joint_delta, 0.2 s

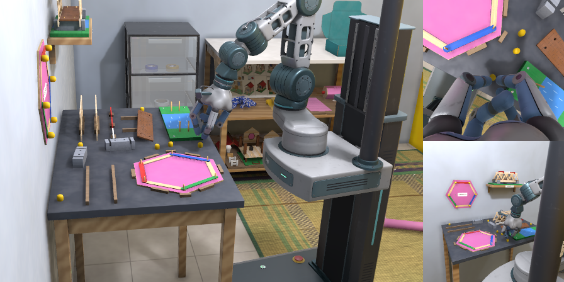R joints 101 -114 -9 139 11 35 114, 339 -151 831, 27 -9 -96, -32 -95 0, 19, tips 0 -18 158, 20 0 158, 0 20 158, 24 0 102. Torso joints 462. Camera 903 1321 1442, -34 -86 -38, -93 35 4

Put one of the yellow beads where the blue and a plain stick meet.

R499501501501500499500499t500500500i500500500m500500501r499500496
